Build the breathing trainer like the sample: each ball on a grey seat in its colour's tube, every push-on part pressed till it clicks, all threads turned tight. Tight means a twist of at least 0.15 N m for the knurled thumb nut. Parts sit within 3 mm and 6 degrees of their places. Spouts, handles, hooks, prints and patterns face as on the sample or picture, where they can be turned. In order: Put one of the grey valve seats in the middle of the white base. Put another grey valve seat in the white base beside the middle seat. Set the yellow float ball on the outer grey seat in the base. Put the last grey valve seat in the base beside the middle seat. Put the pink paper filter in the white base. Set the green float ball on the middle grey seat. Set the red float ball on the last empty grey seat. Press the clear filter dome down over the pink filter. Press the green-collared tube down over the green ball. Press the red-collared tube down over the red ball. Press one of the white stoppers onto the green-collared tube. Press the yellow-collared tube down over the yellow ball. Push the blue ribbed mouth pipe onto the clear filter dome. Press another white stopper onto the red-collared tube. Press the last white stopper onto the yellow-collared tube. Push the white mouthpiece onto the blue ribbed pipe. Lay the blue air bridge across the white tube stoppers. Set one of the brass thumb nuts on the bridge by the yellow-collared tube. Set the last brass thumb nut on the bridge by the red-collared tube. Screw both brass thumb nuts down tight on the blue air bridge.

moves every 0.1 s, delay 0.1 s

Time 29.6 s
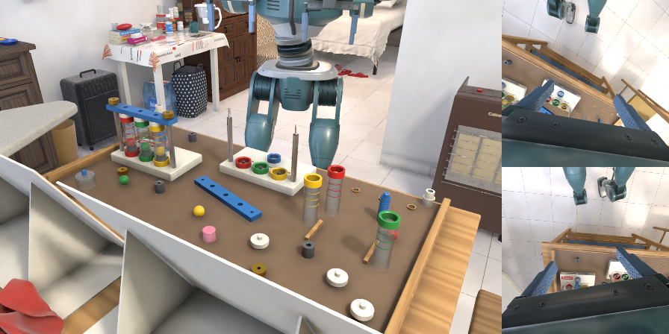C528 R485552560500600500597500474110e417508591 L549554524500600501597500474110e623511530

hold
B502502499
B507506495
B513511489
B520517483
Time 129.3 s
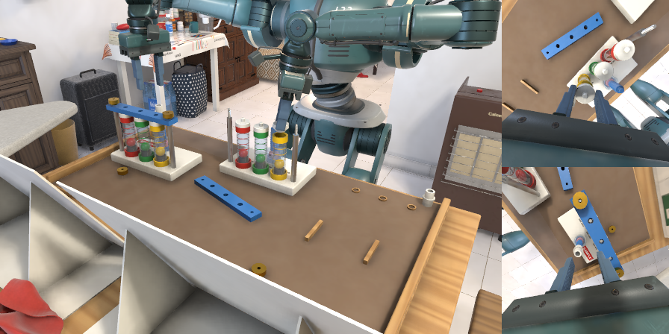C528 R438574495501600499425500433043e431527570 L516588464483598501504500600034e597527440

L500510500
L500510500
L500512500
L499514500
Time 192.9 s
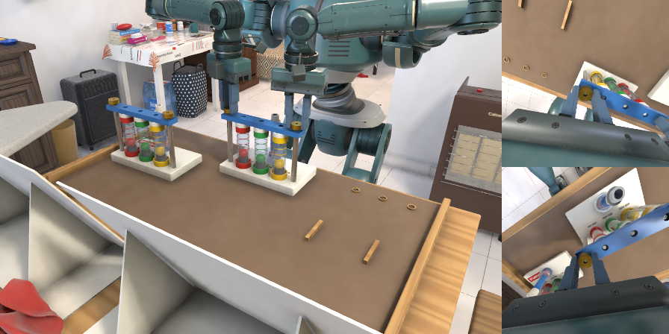C528 R487585484500600500558500418024e439530542 L525586459500600500407500536024e598520442

R499500500500554500500
R499500500499554500500 L501500500500504500500
R499500500499554500500e501493502 L501500500500522500500
R499500500499554500500 L501500500500542499500
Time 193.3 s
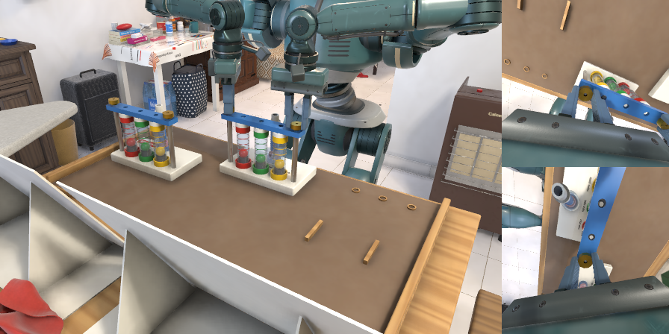C528 R487585484500600500482500402024e440527542 L525586459500600500409500542024e598521442

R499500500499554500500 L501500500500551499500
R499500500499553500500e501492502 L501500500500553500500e499505499
R499500500499553500500 L501500500500553500500
R499500500499554500500 L501500500500553500500
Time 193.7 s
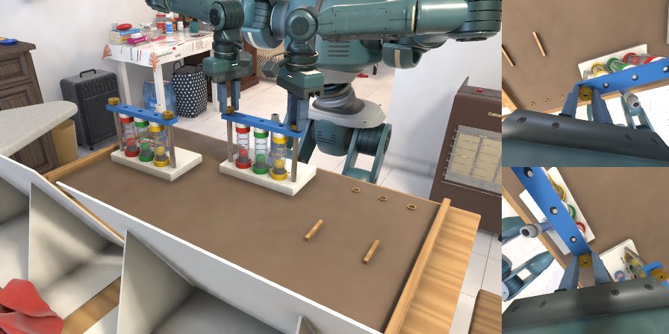C528 R487585484500600500417500444024e441524542 L525586459500600501463499593024e598523441

R499500500499554500500 L501500500500553500500
R499499500499554500500e503489502 L501500500500553500500
R499499500500554500500 L501500500499553500500
R499499500500554500500 L501500500499553500500e500504499
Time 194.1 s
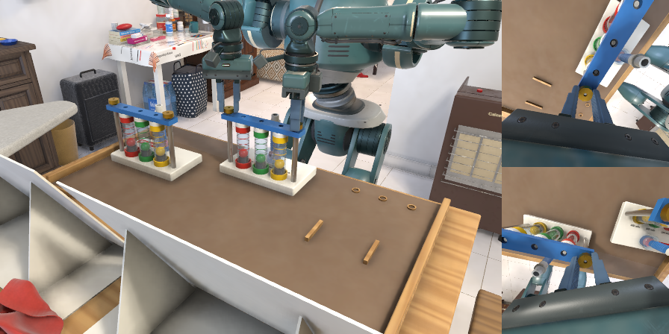C528 R487585484501600500402501520024e441521543 L525586459500600501540499592024e598527440

R500499500500553500500 L501500500500553500500
R500499500500553500500 L501500500500553500500
R500499500500554500500 L501500500500553500500
R500499500499553500500e504488502 L501500500500553500500e500503500
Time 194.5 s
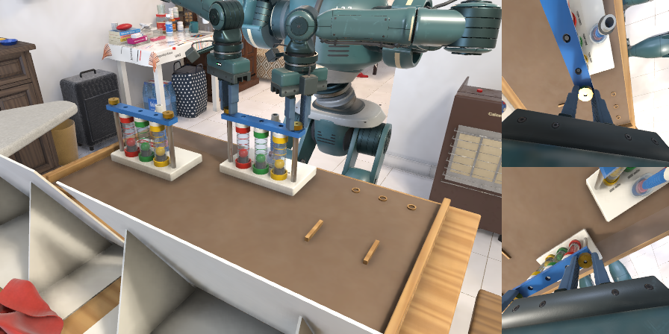C528 R487585484500600500446500584024e443518543 L525586459501600501594499535024e598529440

R500499500499553500500 L501500500500553500500
R500499500499549500500 L501500500500553500500
R500499500500531500500 L501500499500553500500
R500499500500513500500 L501500499500553500500e502503499
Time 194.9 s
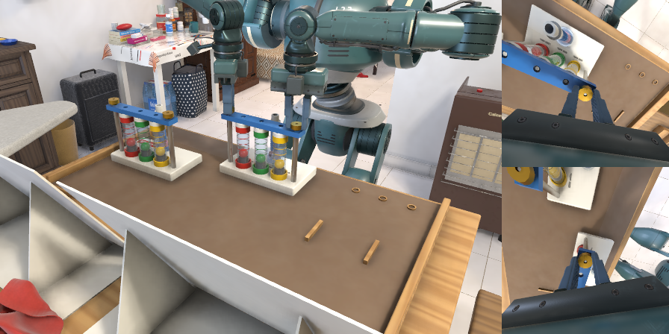C528 R487585484500600500515500599024e444513544 L525586459501600501591500458024e598531439

L501500500500553500500
L501500500500549500500
L501500500500531500500
L501500500500512500500
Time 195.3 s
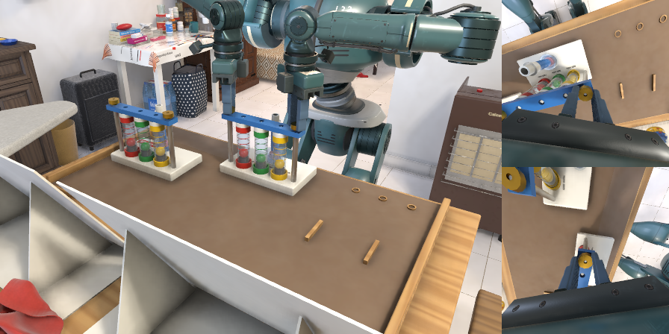C528 R487585484500600500519500598024e445513544 L525586459501600500541500409024e597533439

hold
hold
R499499499500501500510 L501500500500502500510
hold
L500500500500501500500
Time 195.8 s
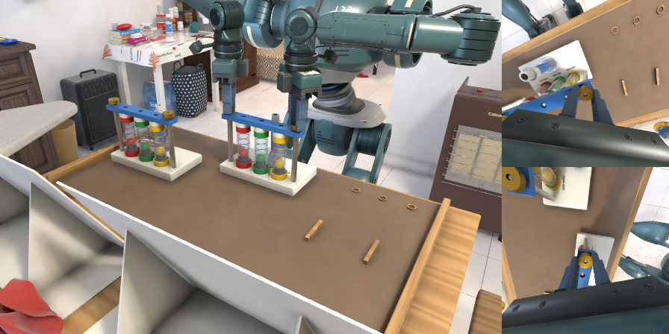C528 R487585484500600500520500598027e445513544 L525586459501600500536500407026e598534439

hold
R500498500 L500497500
R498486503 L504485498500499500500
R493472507500498500500 L509472496500498500500
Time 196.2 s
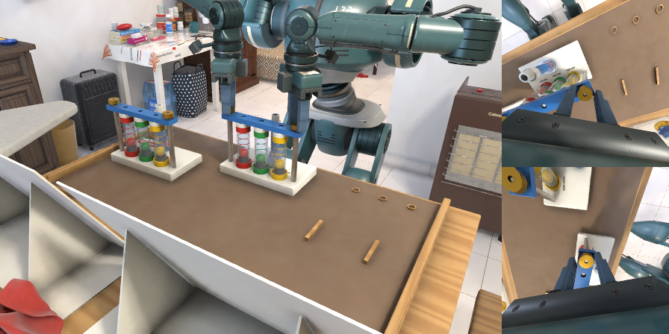C528 R486585484500600500520500598034e445513544 L525586459501600500536500407034e598533439

R483466516500496500500 L521465491500497500500
R475466523500495500536 L531465486500496500536
R474474525500495500500 L532473485500496500500e534490504
R478484521500496500500 L527483488501496500500e528494504
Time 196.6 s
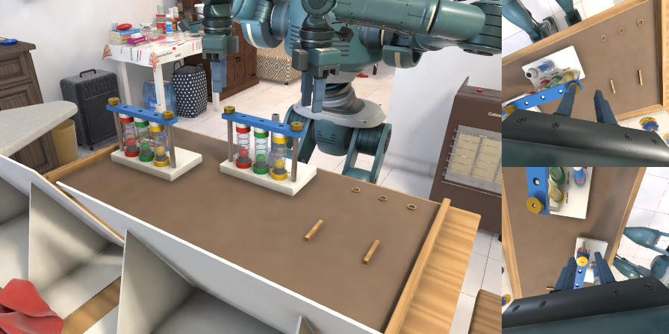C528 R480571490500600499516501599036e441509554 L534572455500600500540500408035e606529440

R486493512501498500500 L516493493
hold
hold
hold
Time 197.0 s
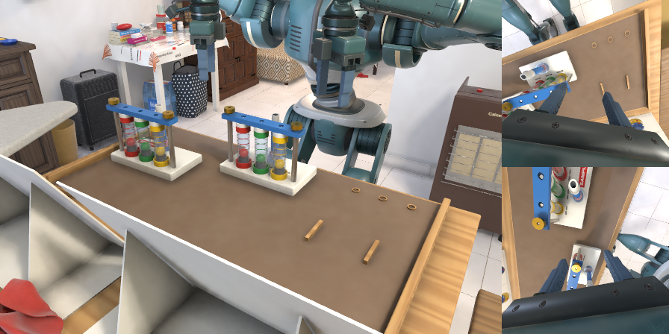C528 R473567496500600500512500599070e439510562 L541568451500600501543501410070e614527441

L500500500
hold
hold
hold
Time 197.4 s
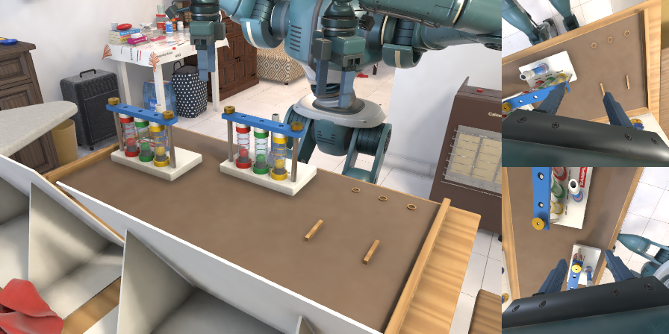C528 R473567496500600500512500599070e439510562 L541568451500600501543501410070e614527441

hold
hold
hold
hold
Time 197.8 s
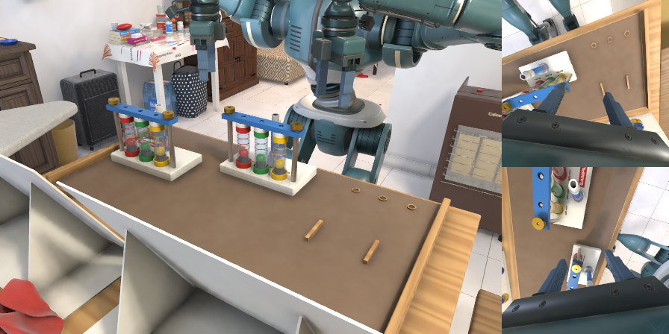C528 R473567495500600500512500599070e439510562 L541568451500600501543501410070e614527441

done
